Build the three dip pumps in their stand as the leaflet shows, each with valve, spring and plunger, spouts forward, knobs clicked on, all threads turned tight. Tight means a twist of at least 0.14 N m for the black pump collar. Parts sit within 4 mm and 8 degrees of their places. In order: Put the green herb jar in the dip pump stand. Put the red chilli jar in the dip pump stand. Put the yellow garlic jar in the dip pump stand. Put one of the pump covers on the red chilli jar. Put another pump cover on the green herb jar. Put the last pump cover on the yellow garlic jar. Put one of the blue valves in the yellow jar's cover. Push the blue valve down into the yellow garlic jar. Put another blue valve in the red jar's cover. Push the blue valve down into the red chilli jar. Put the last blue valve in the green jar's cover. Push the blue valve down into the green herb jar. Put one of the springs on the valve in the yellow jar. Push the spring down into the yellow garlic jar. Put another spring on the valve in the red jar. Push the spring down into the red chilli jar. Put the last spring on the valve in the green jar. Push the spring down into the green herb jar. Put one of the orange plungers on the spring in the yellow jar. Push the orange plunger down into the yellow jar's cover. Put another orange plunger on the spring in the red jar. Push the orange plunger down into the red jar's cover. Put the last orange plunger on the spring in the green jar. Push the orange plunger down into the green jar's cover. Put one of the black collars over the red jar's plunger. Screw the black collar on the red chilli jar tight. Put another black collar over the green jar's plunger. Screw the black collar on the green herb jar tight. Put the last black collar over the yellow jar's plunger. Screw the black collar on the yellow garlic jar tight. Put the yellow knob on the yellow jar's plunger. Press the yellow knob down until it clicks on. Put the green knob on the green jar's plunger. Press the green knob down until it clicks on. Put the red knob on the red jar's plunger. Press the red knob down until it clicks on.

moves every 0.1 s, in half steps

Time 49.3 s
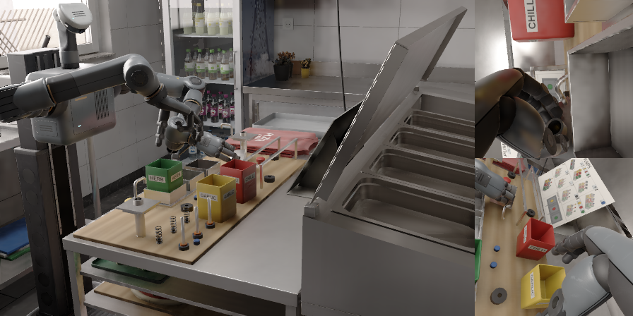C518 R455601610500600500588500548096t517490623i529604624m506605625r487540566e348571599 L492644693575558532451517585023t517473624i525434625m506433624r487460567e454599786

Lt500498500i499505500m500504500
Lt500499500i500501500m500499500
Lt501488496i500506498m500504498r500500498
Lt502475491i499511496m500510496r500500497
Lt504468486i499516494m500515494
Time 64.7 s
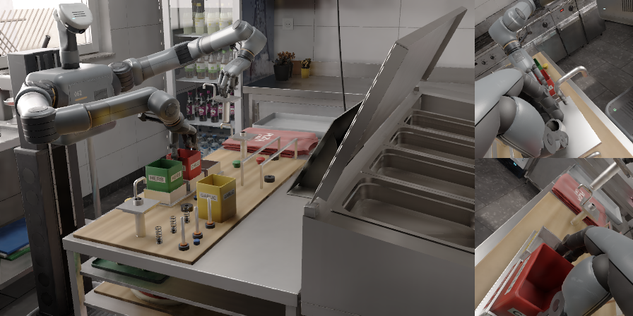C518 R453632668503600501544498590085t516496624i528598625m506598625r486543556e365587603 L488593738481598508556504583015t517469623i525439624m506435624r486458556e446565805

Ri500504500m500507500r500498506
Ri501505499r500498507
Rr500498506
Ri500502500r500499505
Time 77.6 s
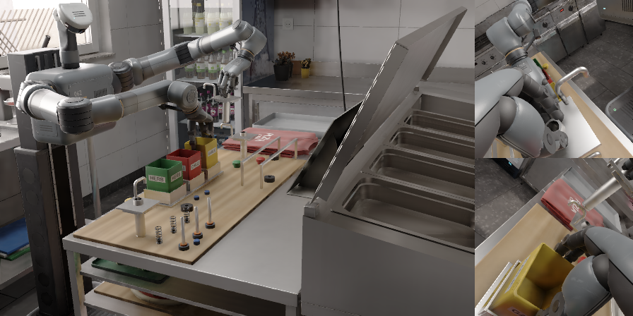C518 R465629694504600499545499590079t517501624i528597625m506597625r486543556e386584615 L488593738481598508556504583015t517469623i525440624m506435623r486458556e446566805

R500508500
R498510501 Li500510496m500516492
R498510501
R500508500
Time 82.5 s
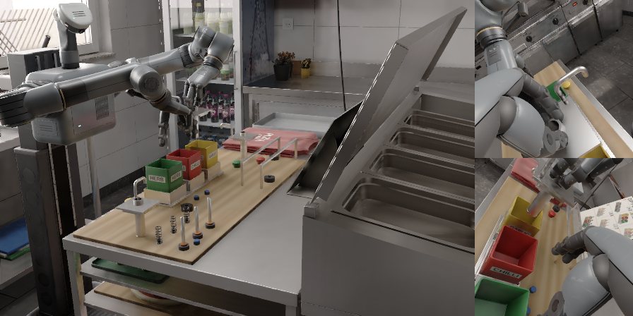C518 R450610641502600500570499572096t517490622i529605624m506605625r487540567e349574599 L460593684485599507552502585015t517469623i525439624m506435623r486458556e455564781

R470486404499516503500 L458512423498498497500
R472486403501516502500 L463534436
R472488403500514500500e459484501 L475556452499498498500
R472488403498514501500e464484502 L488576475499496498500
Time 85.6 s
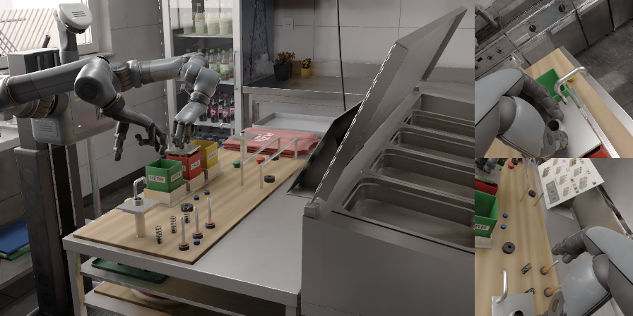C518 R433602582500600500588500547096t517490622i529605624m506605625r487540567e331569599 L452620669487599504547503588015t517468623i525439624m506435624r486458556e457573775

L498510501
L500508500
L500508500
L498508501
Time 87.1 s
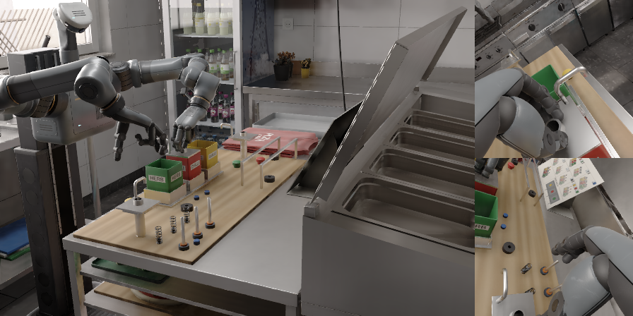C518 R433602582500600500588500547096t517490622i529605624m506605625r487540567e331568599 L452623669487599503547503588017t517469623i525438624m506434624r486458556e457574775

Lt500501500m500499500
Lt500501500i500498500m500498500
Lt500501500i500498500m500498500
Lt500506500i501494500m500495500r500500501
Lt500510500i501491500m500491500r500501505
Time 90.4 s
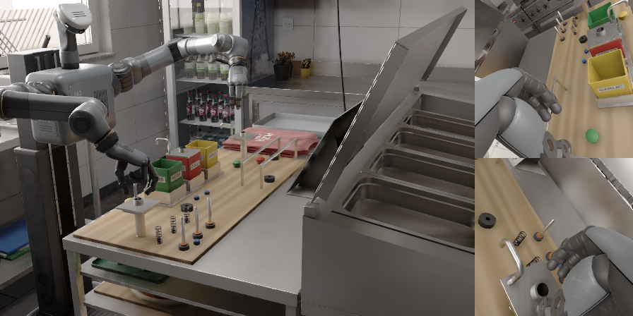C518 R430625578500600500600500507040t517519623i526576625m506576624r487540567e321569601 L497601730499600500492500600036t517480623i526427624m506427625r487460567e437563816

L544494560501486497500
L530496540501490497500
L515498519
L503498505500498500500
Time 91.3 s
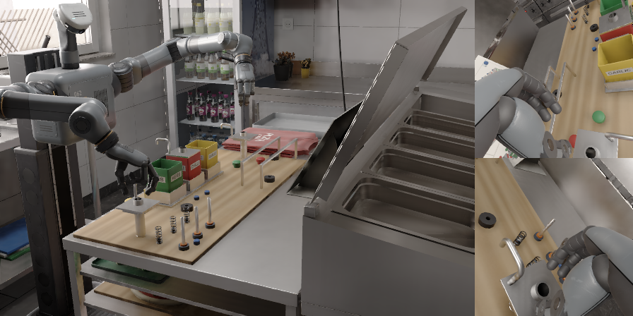C518 R430626578500600500600500507042t517518624i526576625m506576624r487540567e321569600 L502601738500600500485500599036t517480623i526427624m506427625r487460567e434563818

R502528499
R502528499
R500522500
R500514500
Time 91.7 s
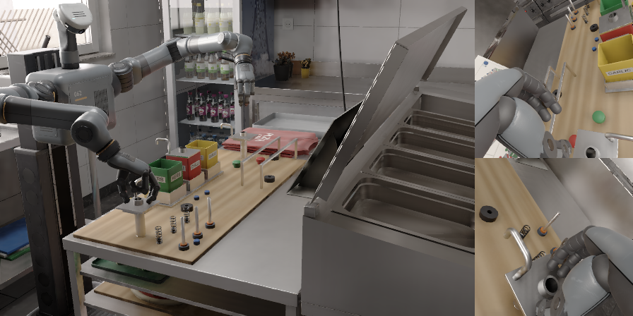C518 R430632578499600500600501506042t517518624i526576625m506576624r487540567e322571600 L502601738500600500485500599036t517480623i526427624m506427625r487460567e434563818

R500508500
hold
hold
hold
Rt500506500i500495500m500496500
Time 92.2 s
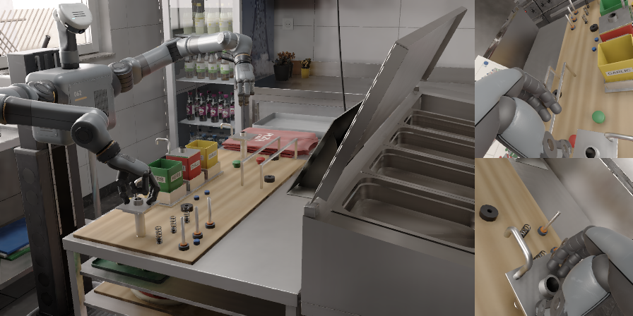C518 R431632578500600500600500506042t517517623i526576625m506576624r487540567e322571600 L502601738500600500485500599036t517480623i526427624m506427625r487460567e434563818

hold
Rm500495500
R500506500t500505500i500495500m500496500
Rt500505500i500495500m500496500
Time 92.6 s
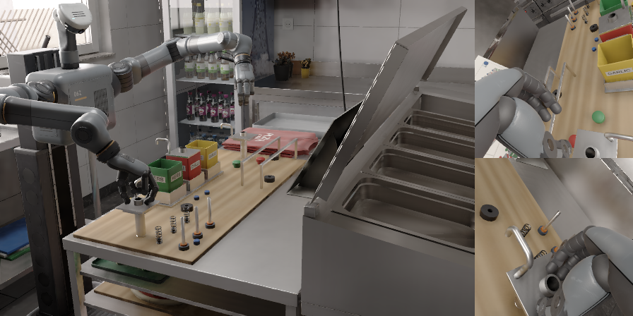C518 R430632578499600500600501506033t517521624i526571625m506571624r487540567e322571600 L502601738500600500485500599036t517480623i526427624m506427625r487460567e434563818

Rt500505500i500495500m500496500
Rt500505500i500495500m500496500
Rt500506500i500495500m500496500
Rt500506500i500499500m500496501
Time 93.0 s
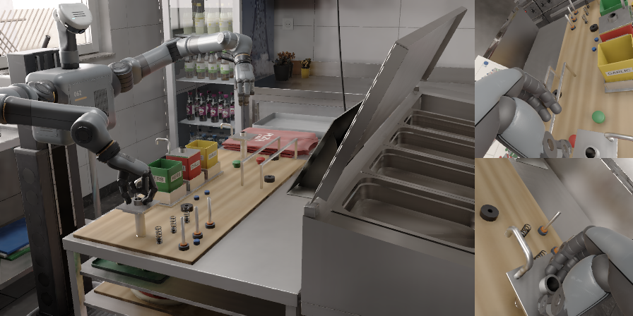C518 R430632578499600500600501506025t516524624i525565625m506566624r487540567e322571600 L502601738500600500485500599036t517480623i526427624m506427625r487460567e434563818

Rt500506499m500496500
Rt500507500m500495500
Rm500499500
Rt501505499i500496499m500497499
Rt501512496i499493498m500494497r500500497
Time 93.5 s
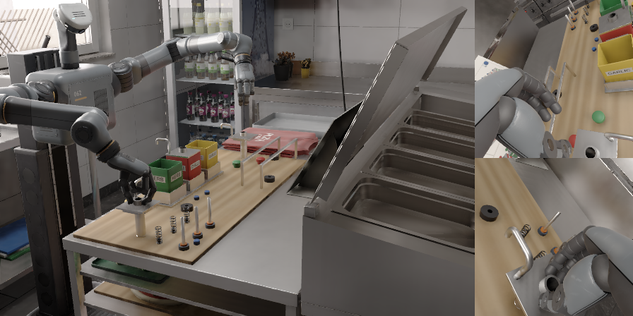C518 R430632578499600500600501506021t516528625i525566625m506564625r487540567e322571600 L502601738500600500485500599036t517480623i526427624m506427625r487460567e434563818

Rt502519493i499490497m500490495
Rt502520493i499490497m500490495r500500497
Ri499490497m500490496r500500497
Rr500500497
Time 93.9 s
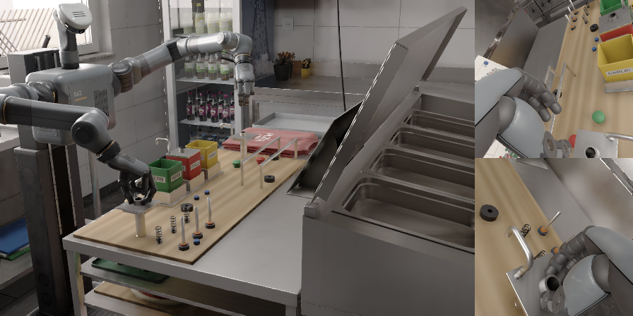C518 R430632578499600500600501506017t516529623i525564624m506563624r487540563e322571600 L502601738500600500485500599036t517480623i526427624m506427625r487460567e434563818

Rr500500497
Rr500500497
hold
R500498500r500501497
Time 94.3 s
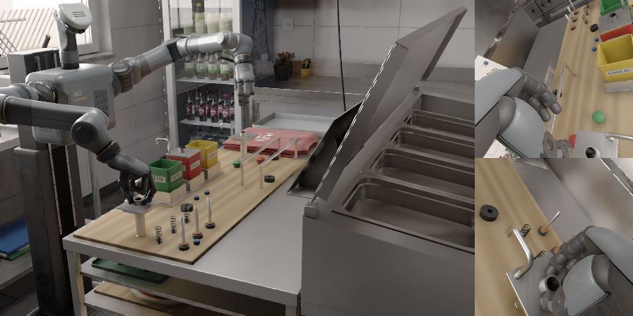C518 R430632578500600500600500506017t516529623i525564624m506563624r487540560e322571600 L502601738500600500485500599036t517480623i526427624m506427625r487460567e434563818

R500484500
R500460500499496498500
R500434500499490498500r500501499
R498418501500480500500
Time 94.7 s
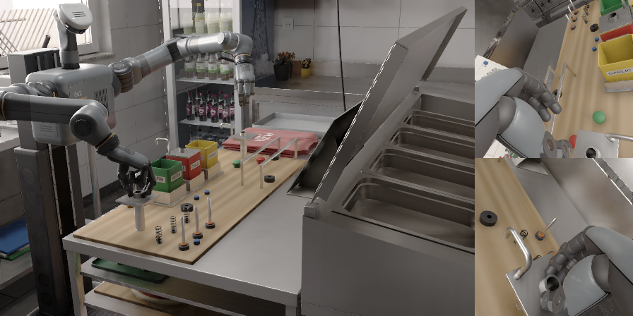C518 R430625578500600500600500510017t516529623i525564624m506563624r487541557e322570600 L502601737500600500485500599036t517480623i526427624m506427625r487460567e434563818

R499410503500470500500
R501410502500464500500
R502414503501464502500e535492496
R502424515501464502500 Le497492499
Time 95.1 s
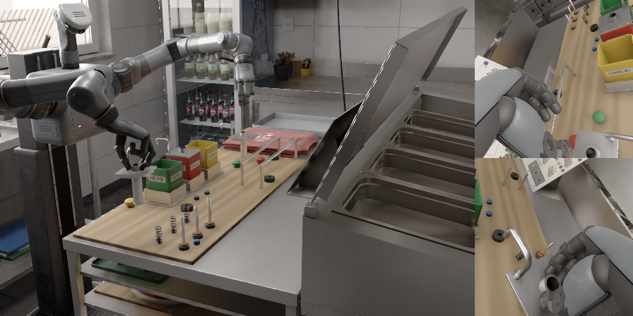C518 R430606578500600500594500534017t516529623i525564624m506563624r487542557e327568600 L502601737500600500485500599036t517480623i526427624m506427625r487460567e434563818

R504436530500462500500
R506454547500462500500
R508472562500464500500
R511486575501464502500
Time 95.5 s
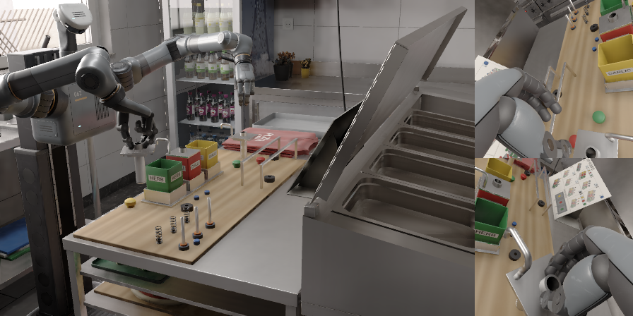C518 R432596587500600500581500558017t516529623i525564624m506563624r487542557e333568599 L502601738500600500485500599036t517480623i526427624m506427625r487460567e434562818

R511492584501464502500
R511496588502464499500
R512500590502462499500
R511500588501462502500
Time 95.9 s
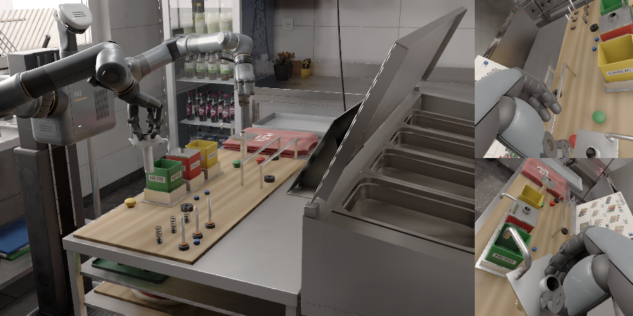C518 R434596606499600500562500579017t516529623i525564624m506563624r487542557e338570599 L502601738500600500485500599036t517480623i526427624m506427625r487460567e434562818

R511498588501464502500
R511498588500464500500e536500502
R512498590502464499500
R512502585502464499500
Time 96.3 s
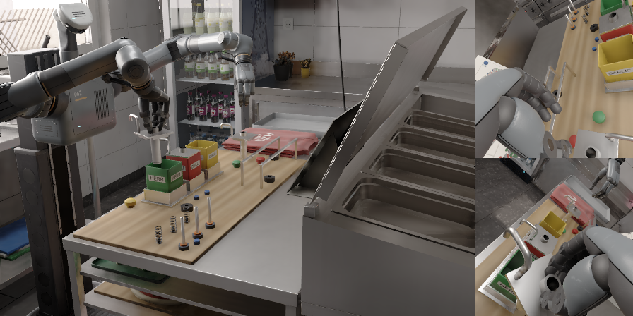C518 R437596625499600500538500593017t516529623i525564624m506563624r487542557e347571599 L502601738500600500485500599036t517480623i526427624m506427625r487460567e434562818

R511510575500464500500
R508524562500462500500
R507538552501462502500
R505556532501468502500
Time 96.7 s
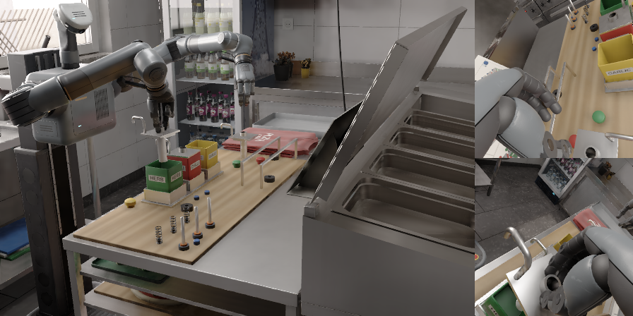C518 R439601640498600500510500600017t516529623i525564624m506563624r487542557e357575600 L502601738500600500485500599036t517480623i526427624m506427625r487460567e434562818

R503574512502474499500
R499576503502482499500e507524500
R497560499500490500500
R500534500
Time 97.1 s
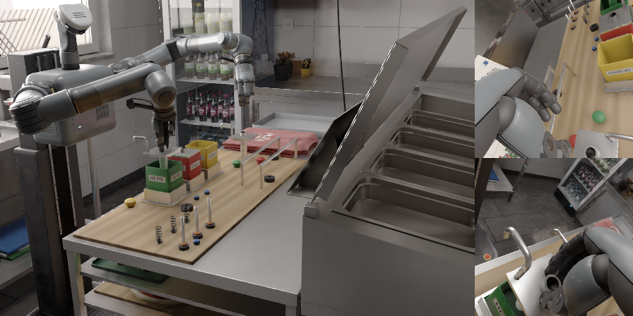C518 R439616641498600500495500600017t516529623i525564624m506563624r487542557e360580601 L502601737500600500485500599036t517480623i526427624m506427625r487460567e434563818

R499514503
R498502501
hold
hold
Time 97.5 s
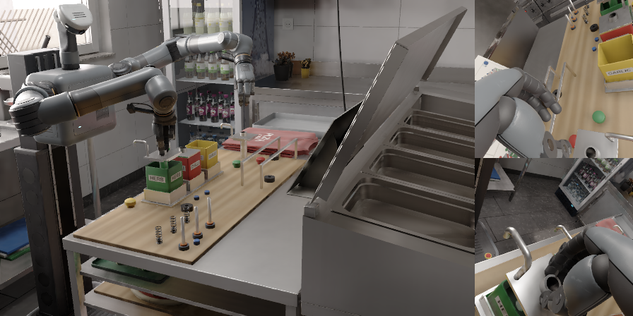C518 R439618641498600500495500600017t516529623i525564624m506563624r487542557e360581601 L502601738500600500485500599036t517480623i526427624m506427625r487460567e434563818

hold
R500498500
R501502502499500503500
R501508502
R503510501500498504500
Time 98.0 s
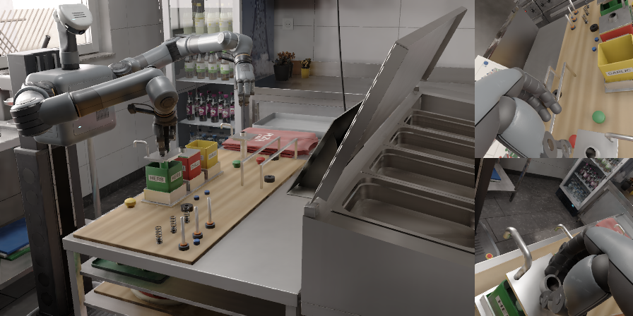C518 R440619641497600500495500600017t516529623i525564624m506563624r487542557e360581601 L502601738500600500485500599036t517480623i526427624m506427625r487460567e434563818

R502510499499498505500
R501508502
R501508502499500503500
R498508501
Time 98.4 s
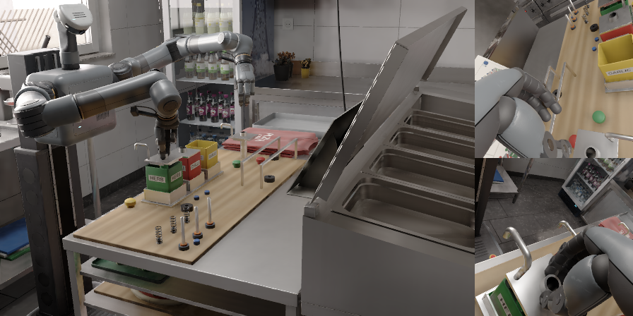C518 R440621641494600499494501600017t516529623i525564624m506563624r487542557e362582602 L502601738500600500485500599036t517480623i526427624m506427625r487460567e434563818

R500510500
R500510500
R500508500
R498508501
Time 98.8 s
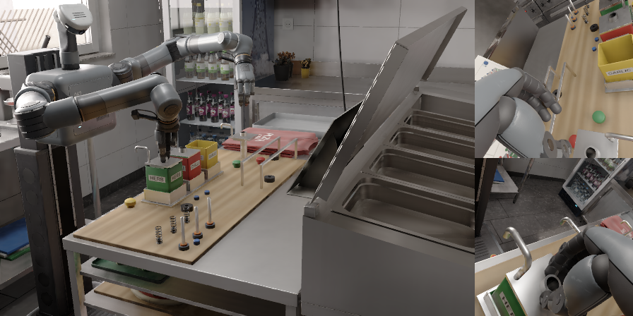C518 R440624641494600499494501600017t516529623i525564624m506563624r487542557e362584602 L502601738500600500485500599036t517480623i526427624m506427625r487460567e434563818

R498508501
hold
R499502498
hold
R500498500
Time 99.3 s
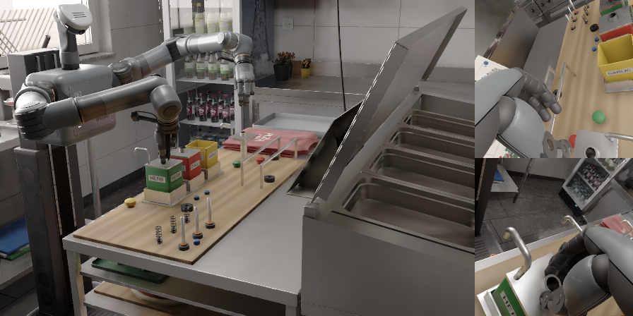C518 R440625641494600499494500600017t516529623i525564624m506563624r487542557e362584602 L502601738500600500485500599036t517480623i526427624m506427625r487460567e434562818

hold
hold
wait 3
R500500500t502514497i499492498m500493498r500501499
Rt500505499i500497499m500498499r500501500
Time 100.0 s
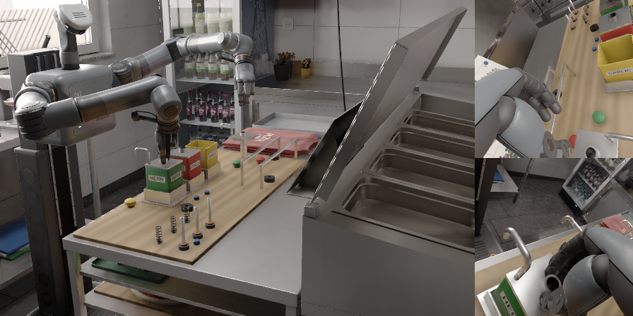C518 R440625641494600499494500600018t516529623i525564625m506563624r486542557e362584602 L502601738500600500485500599036t517480623i526427624m506427625r487460567e434563818

Rt500499500i500501500m500501500r500499500
Ri500502500r500499501
Rt500499500i500502500m500502500
Rt500498500i500502500m500502500
Rt500495500i501505500m500507500r500500501
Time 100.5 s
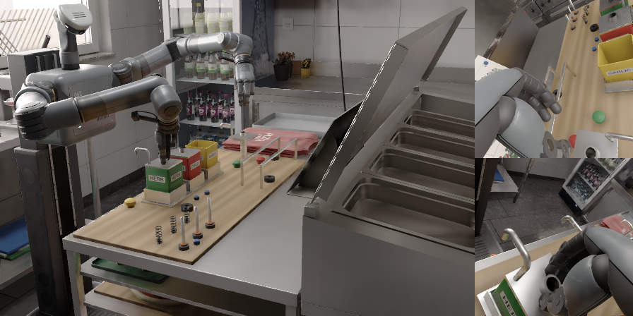C518 R440625641494600499494501600023t516526623i525567625m506565624r487542557e362584602 L502601738500600500485500599036t517480623i526427624m506427625r487460567e434563818

Rt501492500i501506500m500510500r500499505
Rm500509500r500498506
Rt501497500m500507500r500499506
Ri500501500r500500505
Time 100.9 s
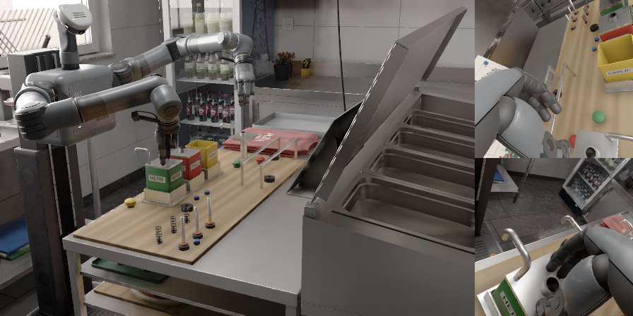C518 R440625641494600499494501600037t517520623i526572625m506575624r487540564e362584602 L502601738500600500485500599036t517480623i526427624m506427625r487460567e434563818

Rt500501500
Rm500501501r500500502
R500498500m500500501
R500496500m500499501
R500496500m500498500
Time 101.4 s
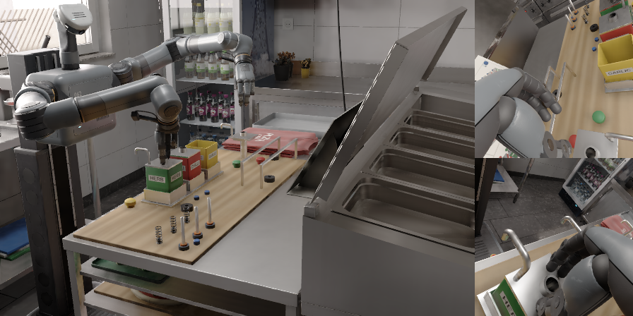C518 R440624641494600499494501600037t517520623i526573625m506576625r487540566e362584602 L502601738500600500485500599036t517480623i526427624m506427625r487460567e434563818

Rm500497500
hold
hold
R500480500 L499514503t500503500i500497500m500497500
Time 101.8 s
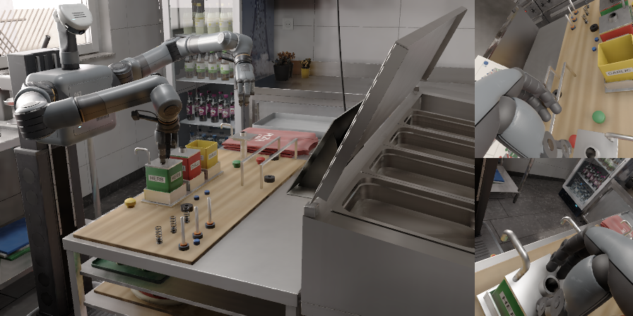C518 R440624641494600499494501600036t517520623i526573625m506573625r487540566e362584602 L502601738500600500485500599036t517480623i526427624m506427625r487460567e434563818

R498460497 L501530506
R498450480500510500500 L502550511
R499450462500522500500 L504566514500498500500
R500458444499530498500 L503576512
